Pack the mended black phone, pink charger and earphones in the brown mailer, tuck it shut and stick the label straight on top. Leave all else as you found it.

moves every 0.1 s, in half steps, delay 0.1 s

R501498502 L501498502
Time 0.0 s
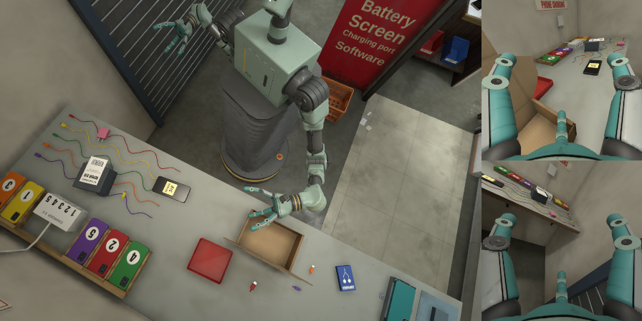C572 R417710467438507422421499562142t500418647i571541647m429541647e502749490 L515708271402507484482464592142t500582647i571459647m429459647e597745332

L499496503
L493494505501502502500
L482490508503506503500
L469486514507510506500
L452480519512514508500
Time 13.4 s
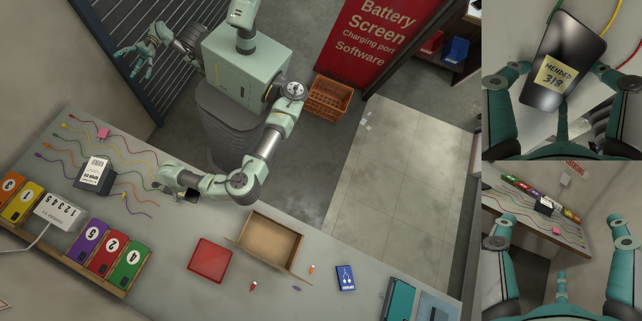C572 R382710429457507410410499543142t500418647i571541647m429541647e460749469 L443746301500600500434500576097t500558647i552471647m453476646e507662284

hold
L503498501
L503488501
L503474501
L503448501
R504496498501500502500 L506424499m514502499
R505494491506496504500 L520402496497502503500i481509499
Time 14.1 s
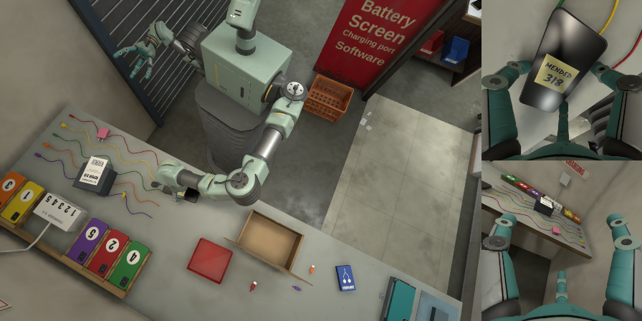C572 R382710429457508410410499543142t500418647i571541647m429541647e460749469 L443743301500600500434500576096t500557647i552471647m453478647e507660284

R507494482511492506500 L538390488497502508500m514501499
R509492466518486512500 L565390478497504512500
R513488451524482516500 L591396469496504517500
R515486434531476521500e442484521 L619410459494504522500m514500499
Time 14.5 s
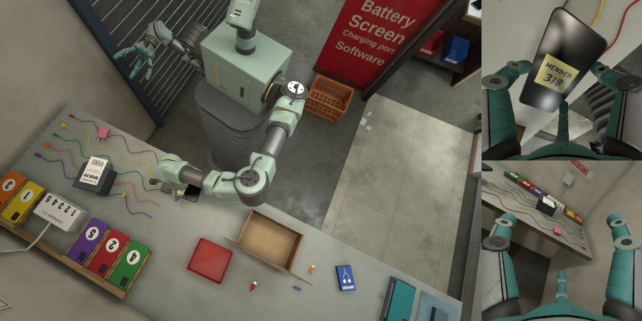C572 R382710426459511409409495540142t500418647i571541647m429541647e459749470 L447728300497600499435498576096t500557647i552471647m454478647e515649282

R516484423537470525500e424478525 L640422451493504525500
R519482415541464528500e406470526 L656434447492506527500
R520482411541460530500e393462525 L662440446492506527500
R517484410541458530500e384456520 L664452441493506523500
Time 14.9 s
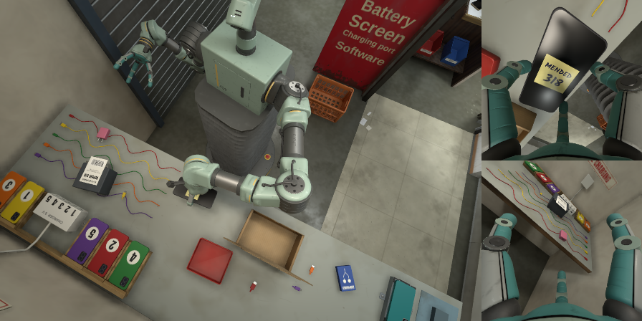C572 R384708415471523407406477524142t500418647i571541647m429541647e449746474 L466715292484599496438493578096t500557647i552471647m454478647e543643277

R516488408539458529500e379452512 L663462437496506515500
R514492407536456528500e374448501 L659476430497506503500
R511496406534454527500e373446488 L656490423499506494500m514500499
R508500405531452526500 L654502417502506484500
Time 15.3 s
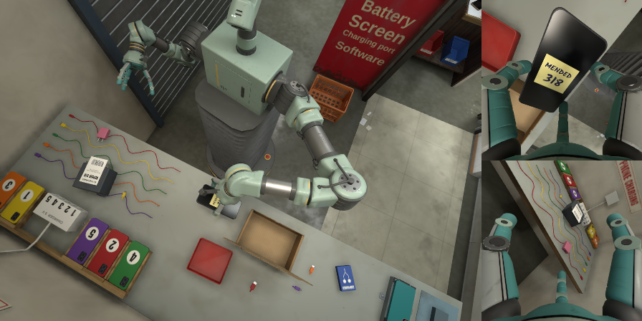C572 R387707400487540409408461495142t500418647i571541647m429541647e431739476 L491709282474596494442489580096t500557647i552471647m454478647e577645281

R506502404528452525500 L652512414505504476500
R506504404526452526500 L650518410505504472500i481510499
R505504408523452523500e386438445 L645524412507504471500m515499499
R505504417520454522500e400442441 L631530416506504473500
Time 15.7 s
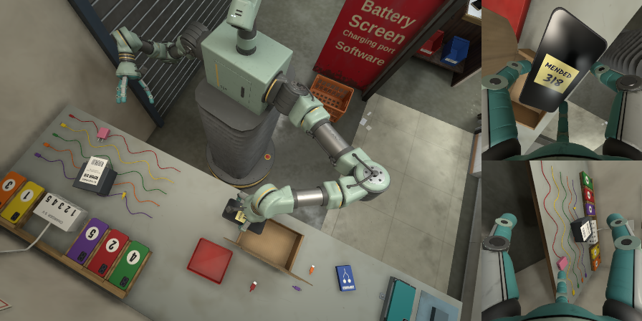C572 R389708385504554416420452465142t500418647i571541647m429541647e411729472 L515710268483598496443493582096t500557647i552471647m454477647e594649287

R504504430518460516500e418450442 L613538424505504476500i481509499
R505502446515468513500 L586540436503504481500m513504499
R503500462508478509500 L562540451503502486500e498518495
R501500478504486505500 L536536469500502491500
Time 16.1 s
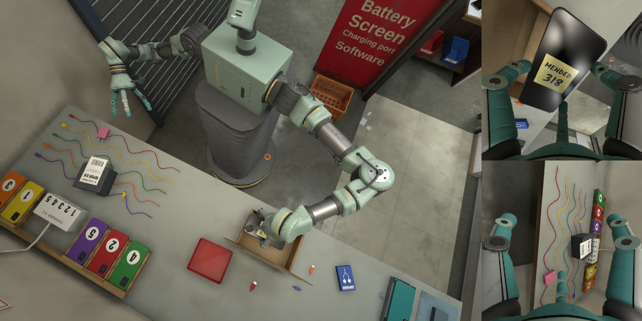C572 R389709373517564425435450443142t500418647i571541647m429541647e397721464 L534716255496600500444498583096t500557647i552471647m454477647e598651290

L518530481m513502499
R501498497 Li482510499
hold
L500500500
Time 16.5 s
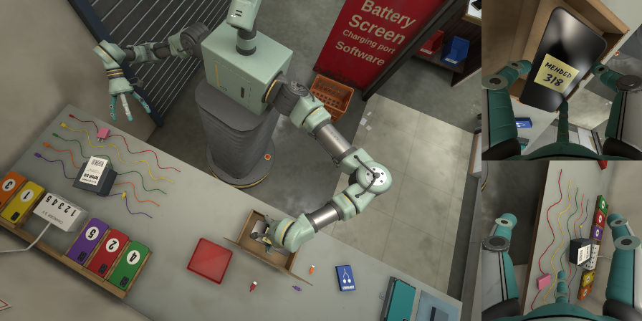C572 R390709370520566427440450438142t500418647i571541647m429541647e394719461 L539722251500600501445499583095t500557647i552471647m454478647e598654289

hold
Lm513501499
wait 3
R502496504 L500494504m513500499
R502496505 L497494503
hold
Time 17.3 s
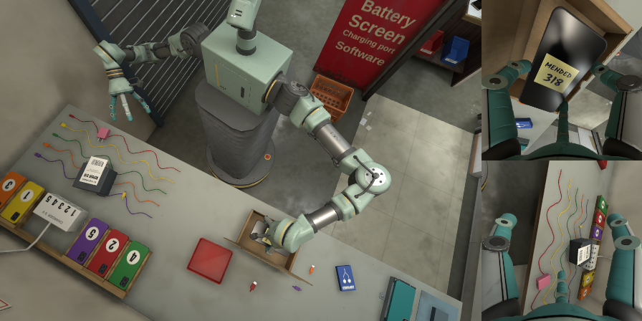C572 R390709370520566427440450438142t500418647i571541647m429541647e394719461 L539722250500600500445500583095t500557647i552472647m454478647e598654289

L499496503
hold
hold
L500504500
L499516498
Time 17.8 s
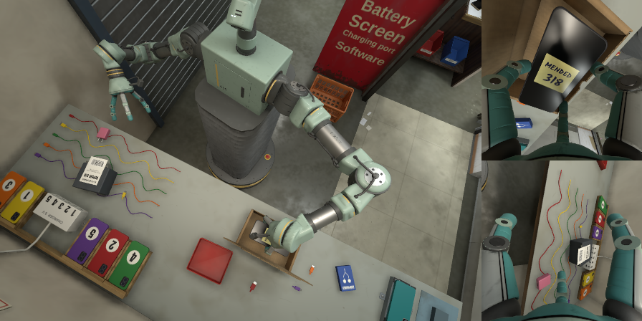C572 R390709370520566427440450438142t500418647i571541647m429541647e394718461 L538722251500600500445500583095t500557647i552472647m454478647e598654289

L497540499
L497562499m514500499
L499580498
L500588500
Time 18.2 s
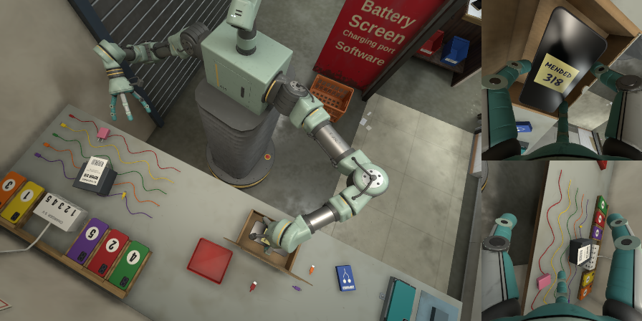C572 R390709370520566427440450438142t500418647i571541647m429541647e394718462 L538728250500600500445500583095t500557647i553472647m455478647e597656288

L501580502
L501566502m512503499
L501544502
L501526502t500497501i486507500m509502500
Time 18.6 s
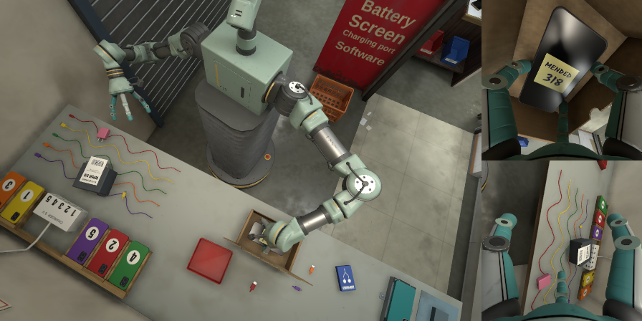C572 R390709370520566427440450438142t500418647i571541647m429541647e394718462 L538741250500600500445500583095t500557647i553472647m455478647e595660286

Lt500499500i495502500m503500500
Lt500501500i501500500m500499500
Lt500502500i502499500m499498500
L501498502t500503500i502499500m497497500
